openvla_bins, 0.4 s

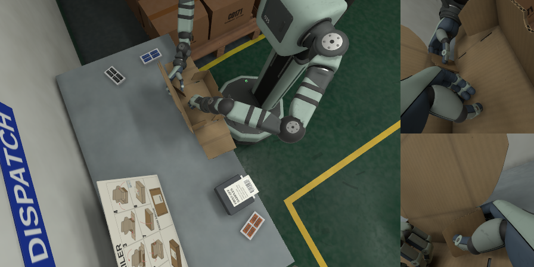R -96 -196 1039, 39 92 -1, -91 39 -15, 26, tips 13 28 104, 17 66 106, 3 69 105, -11 75 102. L -9 -124 1051, -4 31 95, 76 63 -17, 16, tips 13 -25 104, 17 -54 105, 4 -54 105, -10 -55 102. Base. Camera 977, 3 -31 -95

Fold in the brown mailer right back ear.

127 133 127 128 128 128 76 128 125 128 128 129 127 128 118 128 128 118 128 128 128 128 128 128 128 103 128 128 128 128 127 128 128 128 128 128 128 128 128 128 128
